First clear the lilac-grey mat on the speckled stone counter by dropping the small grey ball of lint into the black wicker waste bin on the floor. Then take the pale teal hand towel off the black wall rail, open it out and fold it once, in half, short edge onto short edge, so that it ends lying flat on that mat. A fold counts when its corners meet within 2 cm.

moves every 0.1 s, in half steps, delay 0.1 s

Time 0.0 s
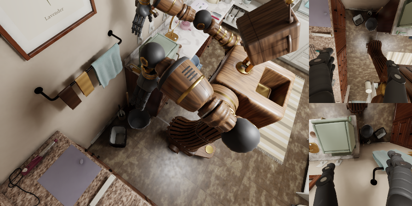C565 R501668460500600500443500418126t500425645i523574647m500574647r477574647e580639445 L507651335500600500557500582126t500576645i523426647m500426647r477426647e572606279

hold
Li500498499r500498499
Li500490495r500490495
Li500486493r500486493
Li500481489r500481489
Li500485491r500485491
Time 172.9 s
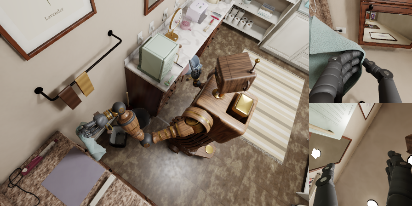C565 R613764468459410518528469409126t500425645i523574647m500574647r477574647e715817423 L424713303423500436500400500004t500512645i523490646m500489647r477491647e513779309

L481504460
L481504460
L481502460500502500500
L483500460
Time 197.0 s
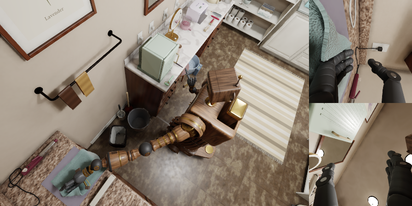C565 R613796468459410518528469409126t500425645i523574647m500574647r477574647e715848423 L385799236421517441486401490035t500528645i523474647m500475646r477474647e513793297

hold
hold
hold
Lm500498501
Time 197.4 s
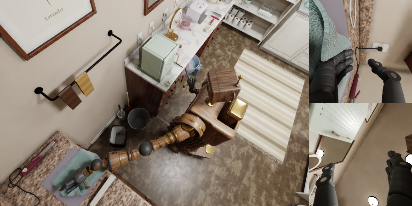C565 R613796468459410518528469409126t500425645i523574647m500574647r477574647e715848423 L385799236421517441486401490036t500528645i523474647m500474646r477474647e513793297

Lr500499500
L502502498
L504502490502500498500i500499499m500499500
L508502482502500496500
L510500478502502496500
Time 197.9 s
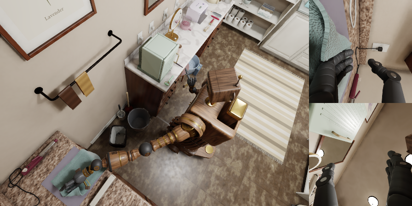C565 R613796468459410518528469409126t500425645i523574647m500574647r477574647e715848423 L385799235421518441486402489037t500528645i523474647m500473647r477474647e513793296

L508500476502502496500
L508500478502502496500m500500499
L508500482502504496500m500501500
L508498480502504496500i500499501m500501500r500501500
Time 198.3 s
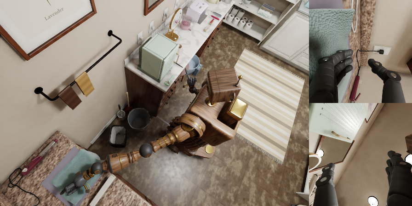C565 R613796468459410518528469409126t500425645i523574647m500574647r477574647e715848423 L387799231421522443482402487037t500528645i523473646m500473647r477473647e514792294

L508498480502504496500i500500501
hold
Li500501500
Li500501500
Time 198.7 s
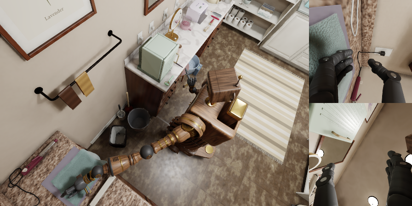C565 R613796468459410518528469409126t500425645i523574647m500574647r477574647e715848423 L389799227420525445479403487036t500528645i523473647m500474647r477474647e515791291

hold
L502494502t500501500i500499500m500499500r500499500
L506482510498498502500i500499500
L512468520496494504500t500503500i500498500m500497500r500497500
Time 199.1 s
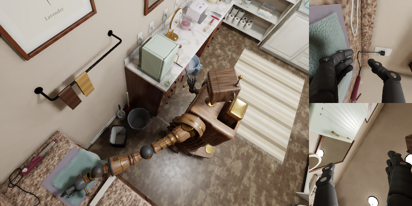C565 R613796468459410518528469409126t500425645i523574647m500574647r477574647e715848423 L389799228420524445480403487037t500528645i523473647m500474647r477474647e515791291

L517454536496494506500m500498500
L523452552496494506500
L531466567494492506500i500499500
L539482579492492506500
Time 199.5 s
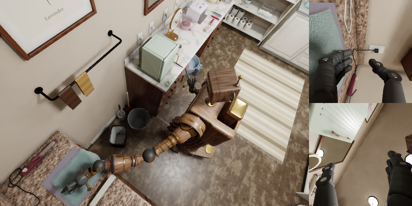C565 R613796468459410518528469409126t500425645i523574647m500574647r477574647e715848423 L392790235422520441484402489041t500530645i523472647m500471647r477471647e520798285

L540492587492492506500
L542494587492492508500
L544496587492492512500
L544496587490494514500t500501500i500499500m500499500r500499500
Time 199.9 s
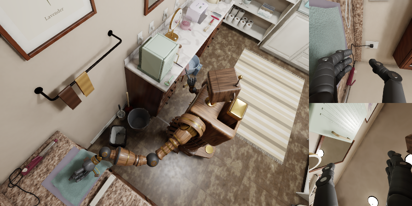C565 R613796468459410518528469409126t500425645i523574647m500574647r477574647e715848423 L401788253425512435489401494042t500531645i523471647m500471647r477471647e527804279

L542500585488494516500
L542506585486494518500m500499500
L542514585482494522500
L540520585480496524500
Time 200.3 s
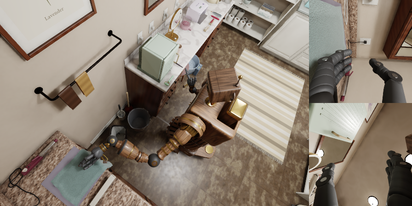C565 R613796468459410518528469409126t500425645i523574647m500574647r477574647e715848423 L411787272427498432501400503043t500531645i523470647m500471647r477470647e530811280

L539528579480496524500
L535532571478496526500
L533534567478498526500
L531536563478498526500
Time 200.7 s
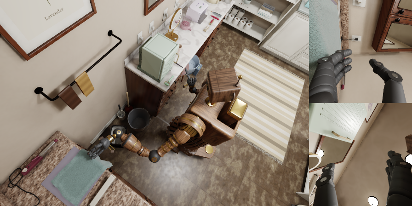C565 R613796468459410518528469409126t500425645i523574647m500574647r477574647e715848423 L420793290432474432518403518043t500531645i523470647m500470647r477470647e533827289

L525546550476498526500
L517562538474498524500
L510576522472498521500
L504580510472498519500
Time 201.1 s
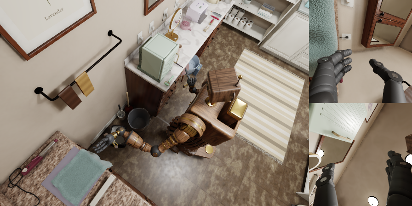C565 R613796468459410518528469409126t500425645i523574647m500574647r477574647e715848423 L425803301439451438535413535043t500531645i523470647m500470647r477470647e538840301

L502564502476500522500
L500542502480502522500
L500520502488502514500
hold
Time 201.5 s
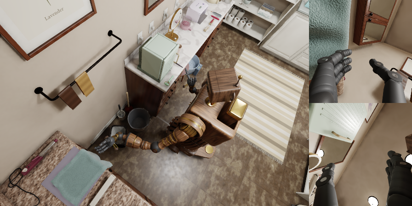C565 R613796468459410518528469409126t500425645i523574647m500574647r477574647e715848423 L426816303449431448547427550043t500531645i523470647m500470647r477470647e537843310

hold
L500498500500500500500
hold
hold
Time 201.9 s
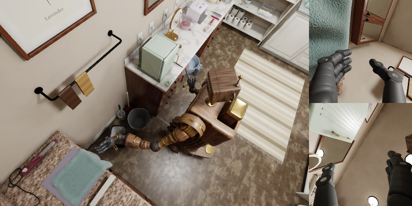C565 R613796468459410518528469409126t500425645i523574647m500574647r477574647e715848423 L426817303450429450549429551043t500531645i523470647m500470647r477470647e537843311

hold
R500504500 L502504500
R500514500e500514500 L500512500e500514500
R500522500e500526502 L500522500e500526498
R500530500e502534502 L500530500e500534498
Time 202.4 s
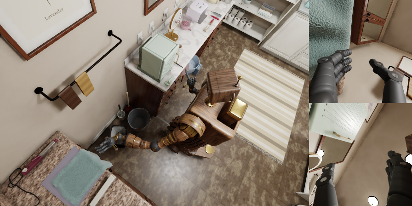C565 R613798468459410518528469409126t500425645i523574647m500574647r477574647e715849422 L426819303450429450549429551043t500531645i523470647m500470647r477470647e537844311

R500536500e500538500 L500536500e500538500
R500544500e500542498 L500544500e500542502
R500552500e498542494 L500552500e500542504
R502550500e498542494 L500550500e500542504
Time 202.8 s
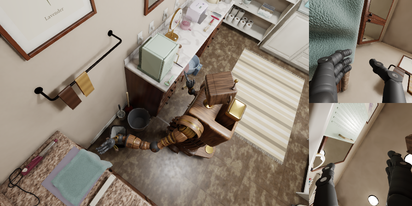C565 R613807468459410518528469409126t500425645i523574647m500574647r477574647e715858423 L426828303450429450549429551043t500531645i523470647m500470647r477470647e537852311

R502542498e500542498 L500542500e500542500
R500542498e500542500 L500540498e500542500
R500538500e500542502 L500538498e500540498
R500538500e500542502 L500540500e500540500
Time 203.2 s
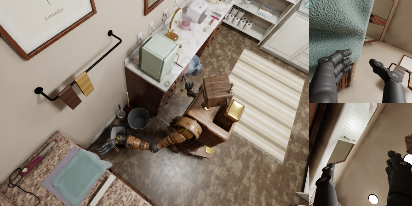C565 R613817468459410518528469409126t500425645i523574647m500574647r477574647e715867422 L426838303450429450549429551043t500531645i523470647m500470647r477470647e537862311

R500542500e500542500 L500542500e500542500
R500540500e500542500 L500540500e500542500
R500540500e500542500 L500540500e500542500
R500540500e500542502 L502538500e500542500
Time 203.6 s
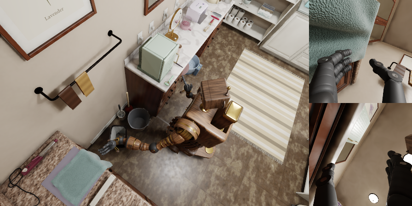C565 R613826468459410518528469409126t500425645i523574647m500574647r477574647e715876422 L426847303450429450549429551043t500531645i523470647m500470647r477470647e536871311

R500542500e500542500 L502542500e500542500
R500540500e500540500 L500540500e500540500
R500538500e500540500 L500538500e500540500
R500538500e500540500 L500538500e500540500
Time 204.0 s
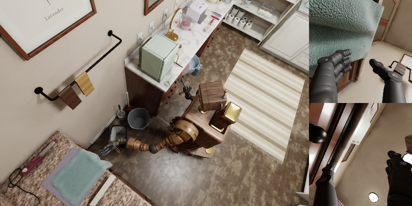C565 R613835468459410518528469409126t500425645i523574647m500574647r477574647e715885422 L426856303450429450549429551043t500531645i523470647m500470647r477470647e537880311

R502538500e502540500 L500538500e500540500
R502540500e502540500 L500540500e500540500
R500540500e500540500 L500540500e500540500
R500540500e500540500 L500540500e500540500
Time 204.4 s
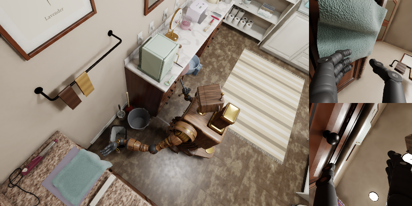C565 R613844468459410518528469409126t500425645i523574647m500574647r477574647e715894422 L426865303450429450549429551043t500531645i523470647m500470647r477470647e537889311

R500538500e500540500 L500538500e500540500
R500540500e500540500 L500540500e500540500
R500540500e500540500 L500540500e500540500
R500540500e500540500 L500540500e500540500
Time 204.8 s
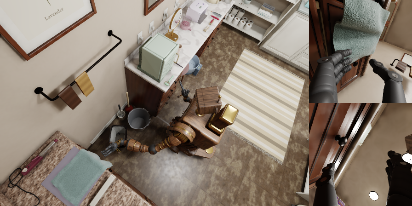C565 R613853468459410518528469409126t500425645i523574647m500574647r477574647e715902422 L426874303450429450549429551043t500531645i523470647m500470647r477470647e537897311

R500538500e500540500 L500536500e500540498
R500536500e500540500 L500536500e500540498
R500534500e502540502 L500534500e500540496
R500526500e504538506 L500528500e500538494
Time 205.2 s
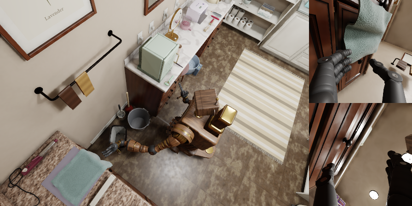C565 R613861468459410518528469409126t500425645i523574647m500574647r477574647e715911422 L426882303450429450549429551043t500531645i523470647m500470647r477470647e536906311

R502518500e502526504 L500518500e500526496
Re500510500 L502508500e500512498
R500504500 Le500502500
hold
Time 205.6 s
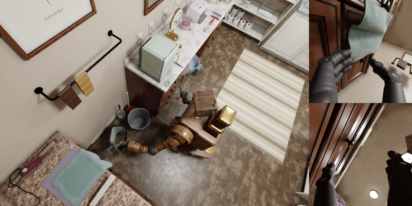C565 R613864468460410518528469409126t500425645i523574647m500574647r477574647e715917423 L426886303450429450549429551043t500531645i523470647m500470647r477470647e537912310

hold
hold
L492498492
L482496484500502500500
L478494480500504500500
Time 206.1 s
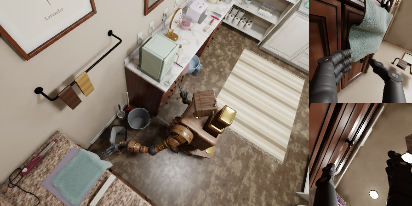C565 R613864468459410518528469409126t500425645i523574647m500574647r477574647e715917423 L425886302450429450549429551043t500531645i523470647m500470647r477470647e536911311

L478494478
L478494478502502500500
L480492480502504500500
L482490482
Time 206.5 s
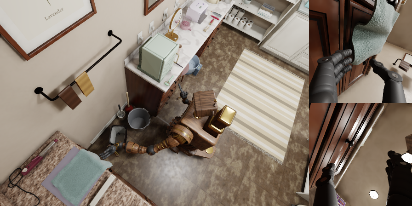C565 R613864468459410518528469409126t500425645i523574647m500574647r477574647e715917423 L420884297449429451550429549043t500531645i523470647m500470647r477470647e533908311

L482484482500502498500
L486476488
L492472492500500502500
L498470498
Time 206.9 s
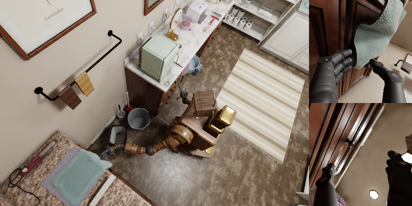C565 R613865468459410518528469409126t500425645i523574647m500574647r477574647e715917423 L417881294448430452551429548043t500531645i523470647m500470647r477470647e531906309

L500470500
L500470500
L500472500
L500484500
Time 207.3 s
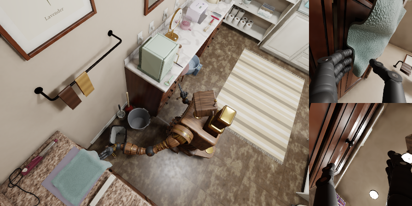C565 R613865468459410518528469409126t500425645i523574647m500574647r477574647e715917423 L416874294448429451552429548043t500531645i523470647m500470647r477470647e530904307

hold
hold
hold
hold
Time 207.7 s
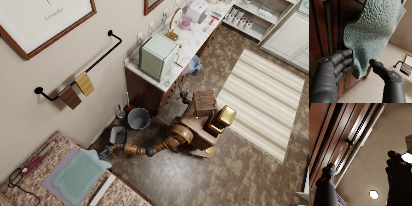C565 R613865468459410518528469409126t500425645i523574647m500574647r477574647e715917423 L416872294448429451551429548043t500531645i523470647m500470647r477470647e530904307

hold
hold
hold
hold
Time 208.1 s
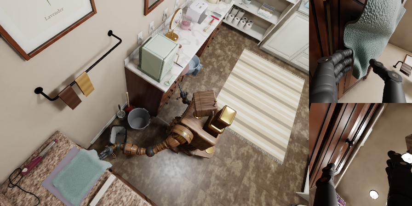C565 R613865468459410518528469409126t500425645i523574647m500574647r477574647e715917423 L416873294448429451551429548043t500531645i523470647m500470647r477470647e530904307

hold
hold
hold
L500508500500498500500
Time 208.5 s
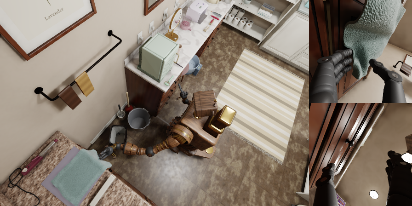C565 R613865468459410518528469409126t500425645i523574647m500574647r477574647e715917423 L416873294448429451551429548043t500531645i523470647m500470647r477470647e530904307

L500518500500496500500
L500524502500494502500
L498524500500492502500
L494524500500490500500
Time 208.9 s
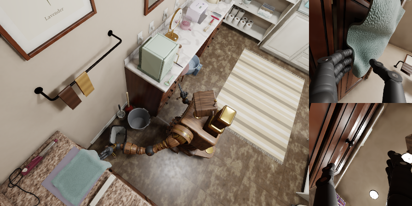C565 R613865468459410518528469409126t500425645i523574647m500574647r477574647e715917423 L416876294450429450551430550043t500531645i523470647m500470647r477470647e529904310

L492522500500488500500
L492520498500486500500
L492518498500486498500
L494510498
